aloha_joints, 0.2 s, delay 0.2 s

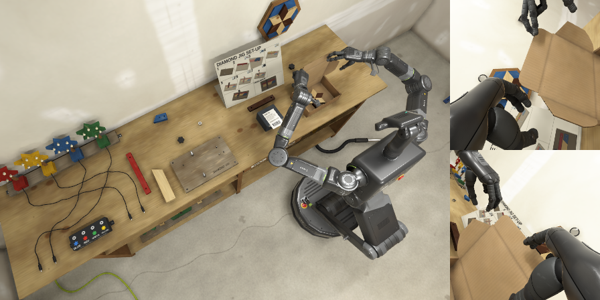R joints 95 56 -57 101 89 -46 -2, 600 -173 263, 47 35 -81, 55 60 58, 96, tips 15 -10 124, 24 102 126, 6 104 125, -10 41 66, -21 39 59. L joints 96 35 -56 97 65 -59 -6, 635 70 253, 59 -11 -80, -42 80 -42, 35, tips 15 -22 124, 24 -73 126, 6 -72 125, -10 -40 66, -22 -39 59. Torso joints 173. Base. Camera 90 831 1409, 33 -18 -93, -53 -85 -3
[1.671, 0.610, -0.971, 1.687, 1.139, -1.023, -0.098, 0.37, 0.015, -0.022, 0.124, 0.024, -0.073, 0.126, 0.006, -0.072, 0.125, -0.010, -0.040, 0.066, -0.022, -0.039, 0.059, 1.664, 0.983, -0.994, 1.769, 1.554, -0.808, -0.028, 1.00, 0.015, -0.010, 0.124, 0.024, 0.102, 0.126, 0.006, 0.104, 0.125, -0.010, 0.041, 0.066, -0.021, 0.039, 0.059, 0.173, 0.000, 0.000, 0.000]

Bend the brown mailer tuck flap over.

[1.650, 0.605, -0.974, 1.702, 0.967, -1.093, 0.307, 0.39, 0.015, -0.020, 0.124, 0.024, -0.073, 0.126, 0.006, -0.073, 0.125, -0.010, -0.040, 0.066, -0.021, -0.039, 0.060, 1.520, 0.922, -0.967, 2.044, 0.629, -0.835, 0.879, 1.00, 0.015, -0.010, 0.124, 0.024, 0.104, 0.125, 0.006, 0.104, 0.125, -0.010, 0.041, 0.066, -0.021, 0.039, 0.059, 0.173, 0.000, 0.000, 0.000]
